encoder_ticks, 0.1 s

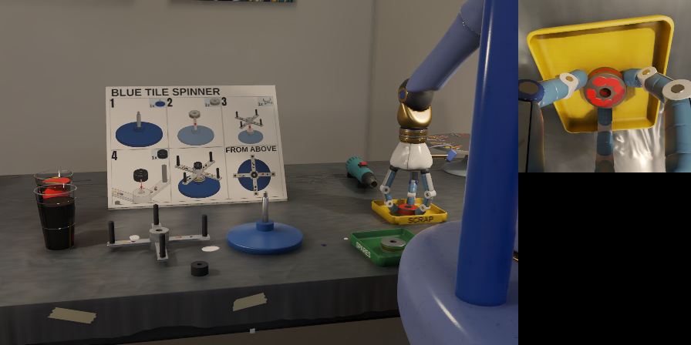R joints 9 54 23 84 -27 47 -132, 596 51 21, 0 -1 -100, -91 41 -1, 43, tips 0 -29 146, 26 15 147, -26 15 146. Torso joints 499. Base. Camera -597 384 395, 97 0 -24, 0 -100 1
2153,2664,2310,3007,1746,2581,544,43,0,-29,146,26,15,147,-26,15,146,499,0,0,2048

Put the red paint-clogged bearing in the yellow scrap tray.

2156,2652,2314,3009,1750,2591,542,45,0,-30,146,28,16,147,-27,16,146,499,0,0,2048
